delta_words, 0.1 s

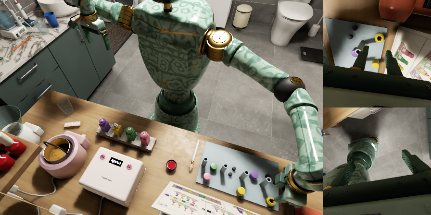R -325 521 808, 0 100 0, -84 0 54, 110. L 368 693 164, 0 100 1, -42 1 -91, 39. Base. Camera 805, -3 79 61, 100 4 0

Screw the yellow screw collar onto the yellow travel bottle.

R right 0 L right 7 down 10 near 5 tipnear 1 ccw 2 B500500500
